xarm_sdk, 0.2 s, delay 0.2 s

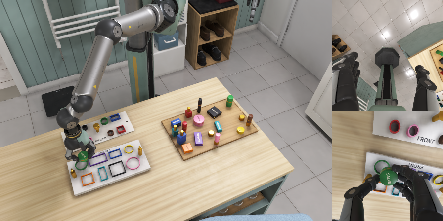R -106 -849 84, 1 1 -100, 59 80 1, 37, tips 0 -26 145, 23 18 145, 0 28 147, -23 18 146. L 484 29 315, 0 0 -100, 0 -100 0, 126, tips 0 76 145, 23 -74 147, 0 -74 147, -23 -74 147. Base. Camera 378 -1433 1122, -15 65 -75, 97 23 0
right.set_servo_cartesian([-105.6, -849.2, 84.1, 179.3, 0.0, 143.5])
right.set_gripper_position(246)
right.move_thumb(0.0, -25.8, 144.7)
right.move_index(23.0, 17.7, 145.2)
right.move_middle(0.0, 28.4, 147.2)
right.move_ring(-23.0, 18.1, 145.6)
left.set_servo_cartesian([483.9, 28.9, 315.4, -179.9, 0.1, 0.0])
left.set_gripper_position(850)
left.move_thumb(0.0, 75.7, 144.9)
left.move_index(23.0, -74.1, 146.5)
left.move_middle(0.0, -74.1, 146.5)
left.move_ring(-23.0, -74.1, 146.5)
base.move(0.0, 0.0, 0.0)

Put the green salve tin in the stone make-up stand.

right.set_servo_cartesian([-117.5, -857.9, 56.6, 179.9, 0.3, 142.9])
right.set_gripper_position(147)
right.move_thumb(0.0, -15.8, 141.4)
right.move_index(23.0, 16.7, 145.0)
right.move_middle(0.0, 13.3, 143.6)
right.move_ring(-23.0, 16.3, 145.1)
left.set_servo_cartesian([484.3, 28.9, 315.2, -179.9, 0.1, 0.0])
